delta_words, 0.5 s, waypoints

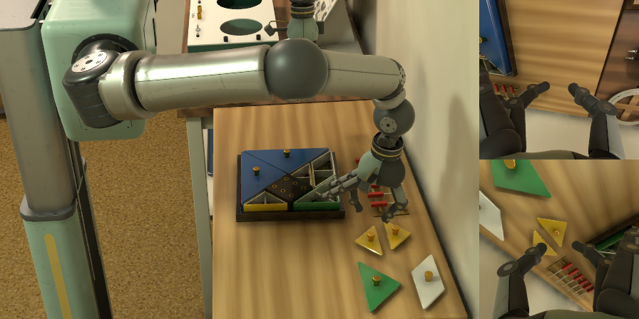R 231 947 1232, -11 99 6, -87 -12 47, 40, tips 0 -30 145, 23 100 131, 0 29 146, -23 100 131. L 123 882 1738, 0 99 -16, 1 16 99, 29, tips 0 24 145, 23 -103 129, 0 -23 146, -23 -97 134. Camera 1036, -2 55 84, 100 4 0

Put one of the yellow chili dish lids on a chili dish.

R right 1 down 27 tipaway 0 open 1t500500500i500502498m500499500r500503497 L right 0 tipaway 0 open 1t500500500i500501501m500500500r500496496
